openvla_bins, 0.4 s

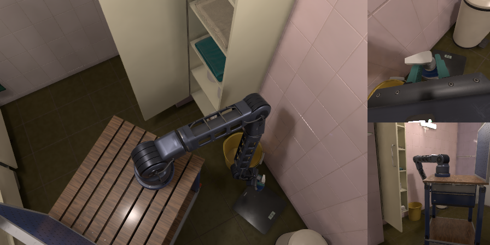R 493 371 1854, 77 39 50, -20 90 -38, 30. Camera 2316, -3 -40 -92

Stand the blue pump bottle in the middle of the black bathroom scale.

147 181 183 128 130 135 54
